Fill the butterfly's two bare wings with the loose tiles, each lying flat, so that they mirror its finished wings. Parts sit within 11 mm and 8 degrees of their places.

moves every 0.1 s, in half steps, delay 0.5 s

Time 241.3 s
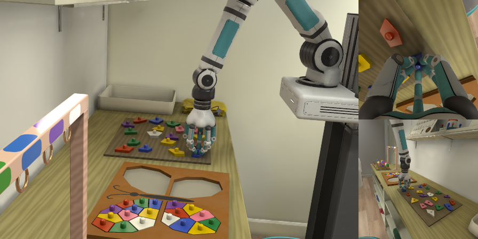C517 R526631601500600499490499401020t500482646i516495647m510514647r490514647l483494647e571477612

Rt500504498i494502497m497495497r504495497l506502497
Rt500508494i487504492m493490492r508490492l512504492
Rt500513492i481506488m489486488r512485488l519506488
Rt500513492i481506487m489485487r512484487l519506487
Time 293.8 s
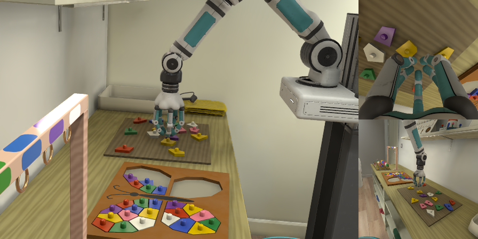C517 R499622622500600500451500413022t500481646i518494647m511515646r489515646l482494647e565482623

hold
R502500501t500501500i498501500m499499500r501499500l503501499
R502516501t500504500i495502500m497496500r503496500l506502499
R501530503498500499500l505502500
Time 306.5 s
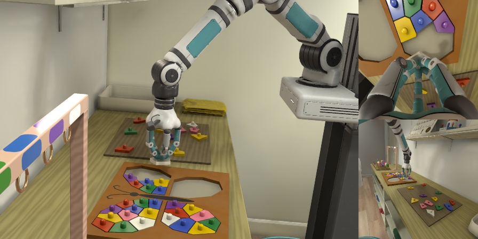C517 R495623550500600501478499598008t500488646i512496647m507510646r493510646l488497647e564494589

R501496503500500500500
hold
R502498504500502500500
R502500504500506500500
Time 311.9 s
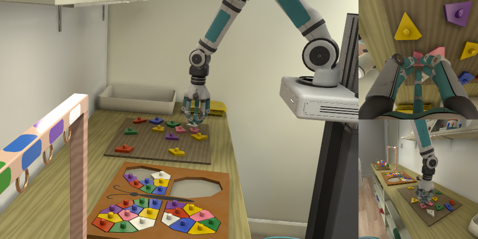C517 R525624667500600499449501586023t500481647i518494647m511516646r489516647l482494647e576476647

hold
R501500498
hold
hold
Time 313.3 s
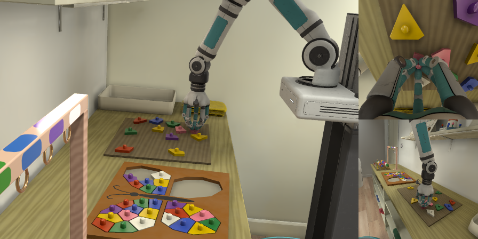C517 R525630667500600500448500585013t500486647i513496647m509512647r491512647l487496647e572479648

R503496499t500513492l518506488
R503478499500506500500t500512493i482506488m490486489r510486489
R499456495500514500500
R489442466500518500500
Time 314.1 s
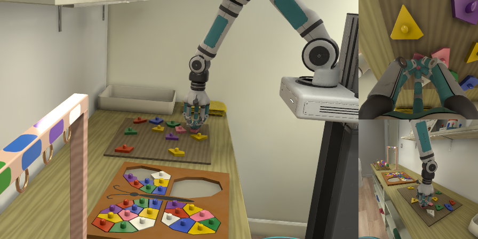C517 R525626667500600500452500588009t500488646i512496646m507510646r493510646l489496646e574477647

R465498392500518500500
R467498393497520501500
R467498393497520501500
R467498393499520502500
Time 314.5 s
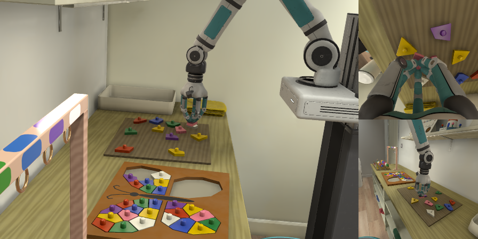C517 R519618649500600501466499594009t500488646i512496646m507510646r493510646l489496646e577472636

R467498393499520502500
R467498393498520499500
R466498395498520499500
R466498395499518502500
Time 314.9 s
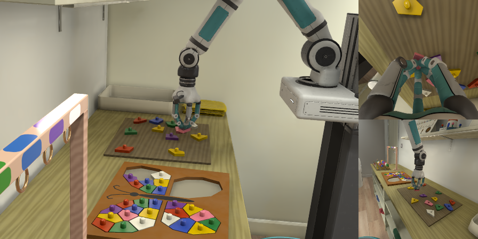C517 R511618625500600501480499598009t500488646i512496646m507510646r493510646l489496646e573474625

R467498393499518502500
R467498393497520501500
R466498395497520501500
R466498395499520502500
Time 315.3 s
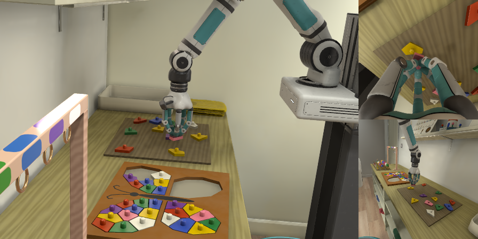C517 R504618602501600501495499600009t500488646i512496646m507510646r493510646l489496646e569478613

R467498393499520502500
R467500393500518500500
R466504395498518499500r511486489
R471514407497520501500
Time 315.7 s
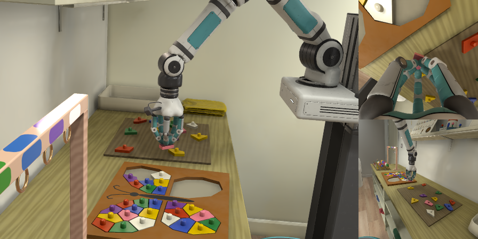C517 R496618578501600501509499600009t500488646i512496646m507510646r493510646l489496646e565485602

R477526424499520502500
R486532453499518502500
R493532480499516502500
R499518497499510502500
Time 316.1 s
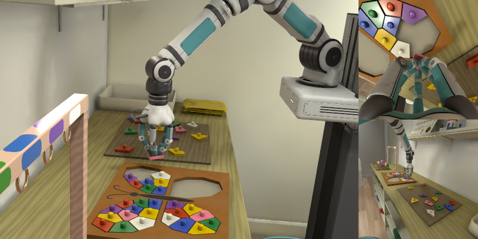C517 R488619555501600501523499597009t500488646i512496646m507510646r493510646l489496646e561496591

hold
hold
hold
hold
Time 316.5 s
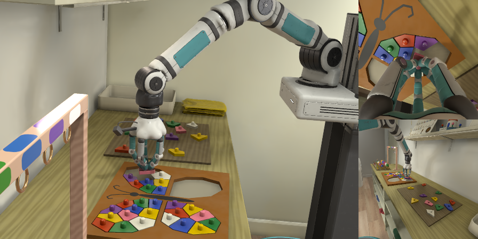C517 R484625543501600501537499593009t500488646i512496646m507510646r493510646l489496646e558506585

hold
R502496504
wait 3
R502502501
R503506502496498502500
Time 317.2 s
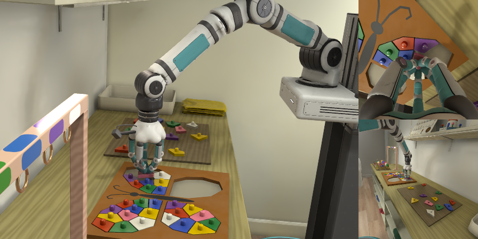C517 R484626543500600501538499593009t500488646i512496646m507510646r493510646l489496646e558506585

R503508502
R503506502
R503508499i482505488m491486490r512486488l517505489
R503508499
R502506501
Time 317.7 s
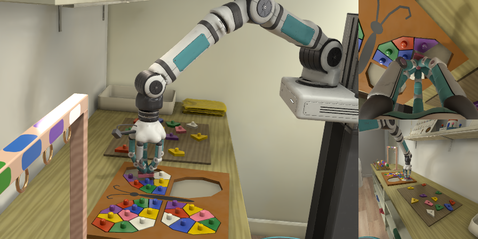C517 R484627543500600500538500593009t500488646i512496646m507510646r493510646l489496646e558506585

R502504501500502500500
R502504501
hold
hold
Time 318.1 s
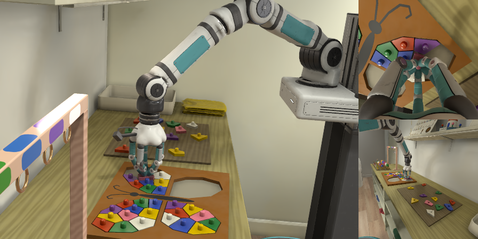C517 R484629543499600499537501593009t500488646i512496646m507510646r493510646l489496646e557507585

hold
Rt500507496i489503493m494492494r507491493l511503494
Rt500501499i498501499m499498499r501498499l502501499
Rt500499500i501500500m500501500r500501500l499500500
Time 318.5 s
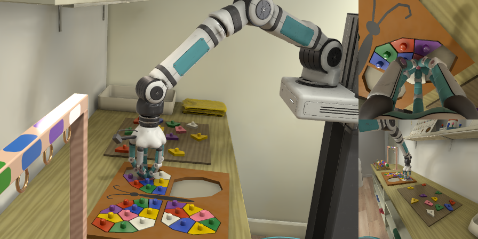C517 R484631543499600499538501593009t500488646i512496646m508510646r493510646l489496646e557508584

hold
Rt500499500m500500499r500500499l499500500
Ri501500499m501500499r500501499
Rt500496499i504499499m503503499r498503499l496499499
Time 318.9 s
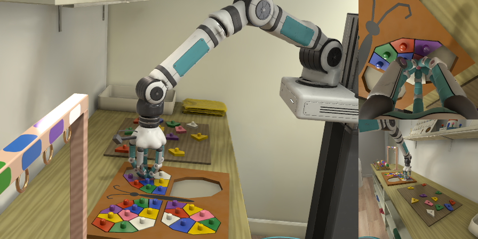C517 R484631543499600499538501593011t500487646i513495647m508511647r492511647l488496647e557508584

Ri504498500m503504500r497504500l496498500
Rt500497500m502503500r498503500l495498499
Rl497499501
R502490501t500499501i501500500m500500501r499501501
R502470501m500500501
R504454516499502502500
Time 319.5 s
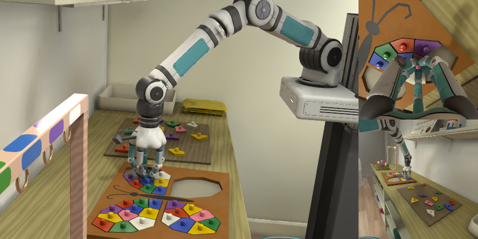C517 R484631543499600499538501593016t500484646i515495646m510513646r491513646l486496646e557508584

R508454555
R513466590
R514480607
R515490610501502498500
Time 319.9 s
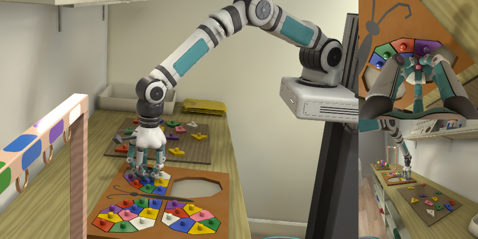C517 R484628543499600499538501593022t500482646i518494646m512515647r489516647l482494647e558507585

R517496611
R518498609
R515498610
R515498610
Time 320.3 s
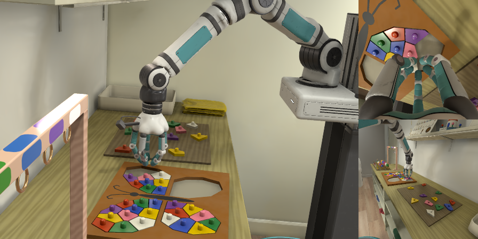C517 R486622556498600499539502592022t500481646i518494646m511515647r489516647l482494647e560495594

R515498610
R515498610500502500500
R515498610
R515498610
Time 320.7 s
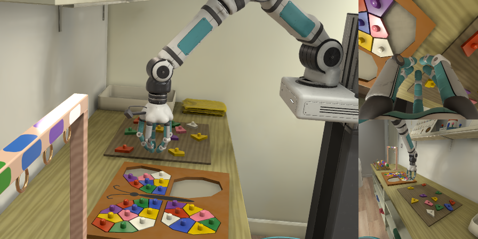C517 R489621580499600499540501592022t500481646i518494646m511515647r489516647l482494647e561488605

R516498608503502499500
R516498608
R515498610
R517498611
